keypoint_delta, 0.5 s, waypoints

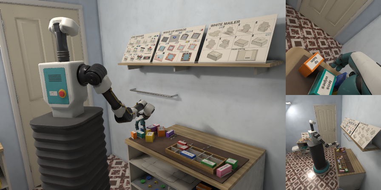R -52 628 1569, 0 100 0, -64 0 77, 76, tips 15 1 124, 24 92 125, 7 92 126, -10 40 66, -22 39 60. Base. Camera 699, -1 21 98, 100 6 0

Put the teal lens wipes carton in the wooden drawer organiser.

R498516500504500497497500503t500500501i500501501m500500500r500500500l500500500 B500500500
